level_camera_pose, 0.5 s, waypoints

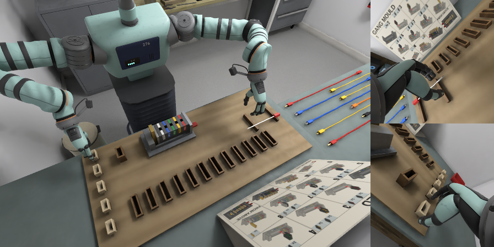R -342 582 304, 0 100 0, 45 0 -89, 35, tips 13 7 104, 13 72 105, 5 37 62. L 245 531 461, -11 99 9, -45 -13 89, 35, tips 13 -16 104, 17 -64 105, 4 -63 105. Camera 646, 0 81 59, 100 1 0
R415645326500600500545500411035t500500500i500500500m500500500 L561633365489599509455487589035t500500500i500500500m500500500

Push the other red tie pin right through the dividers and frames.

L591635371491599510455487589035
